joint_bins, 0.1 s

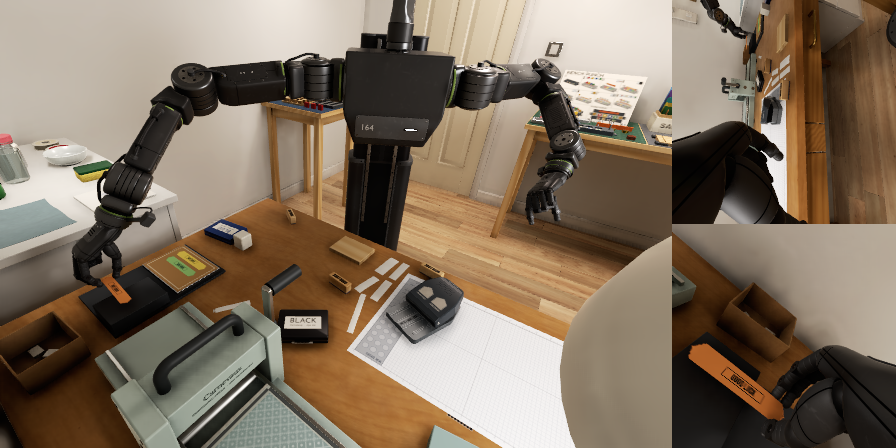R joints 86 70 -117 68 65 -34 59, 539 -586 61, 0 0 -100, 79 -61 0, 19, tips 13 23 105, 20 54 105, 5 55 105, -8 34 54, -18 33 49. L joints 84 132 -116 134 119 -28 -112, 267 402 122, 54 20 -82, -35 94 0, 48, tips 13 2 105, 12 -81 105, 5 -37 63, -8 -34 55, -18 -33 50. Torso joints 686. Base. Camera 1005 -94 520, -85 -4 -53, -7 100 4

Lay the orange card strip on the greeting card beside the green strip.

127 141 129 148 112 124 139 12 128 128 128 128 128 128 128 128 128 128 128 128 128 128 128 128 128 128 128 128 128 128 150 128 128 128 128 128 128 128 128 128 128 128 128 128 128 128 128 128 128 128
